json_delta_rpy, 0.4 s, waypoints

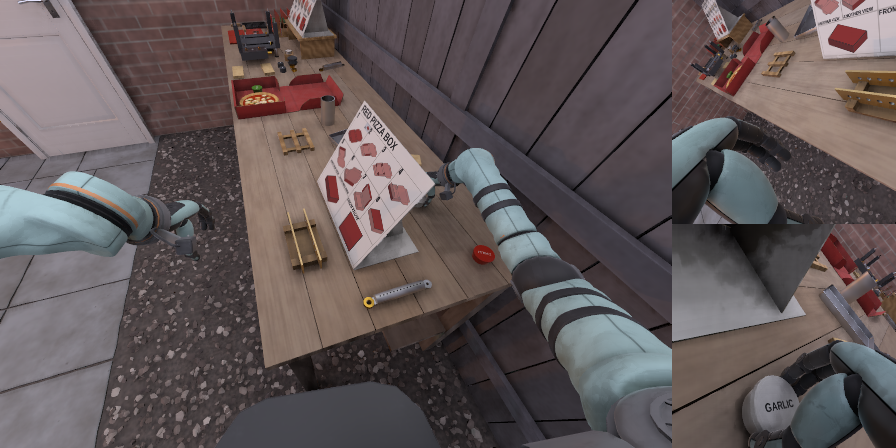R 631 -339 20, 0 0 -100, 87 50 0, 38, tips 13 13 104, 18 65 105, 3 63 105. L 431 188 176, 0 0 -100, -99 14 0, 54, tips 13 -6 104, 18 -73 105, 3 -73 105. Base. Head -8 44. Camera 135 -12 552, 62 -10 -77, -14 -99 2

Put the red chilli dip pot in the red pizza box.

{"right": {"position": {"x": -34.9, "y": -12.1, "z": 51.7}, "rotation": {"roll": 0.1, "pitch": -0.1, "yaw": 0.0}, "grip": 0.30, "thumb": {"thumb_x": 0.9, "thumb_y": 14.0, "thumb_z": -2.1}, "index": {"index_x": -0.7, "index_y": -12.5, "index_z": -2.0}, "middle": {"middle_x": 0.2, "middle_y": -5.4, "middle_z": -1.0}}, "left": {"position": {"x": 8.8, "y": -19.5, "z": 19.1}, "rotation": {"roll": -0.1, "pitch": 0.1, "yaw": 1.9}, "grip": 0.67, "thumb": {"thumb_x": 0.1, "thumb_y": 0.0, "thumb_z": 0.0}, "index": {"index_x": 0.0, "index_y": 0.1, "index_z": 0.0}, "middle": {"middle_x": 0.0, "middle_y": -0.7, "middle_z": 0.0}}, "base": {"forward": 0.1, "left": -0.1, "turn_left": 0.0}}
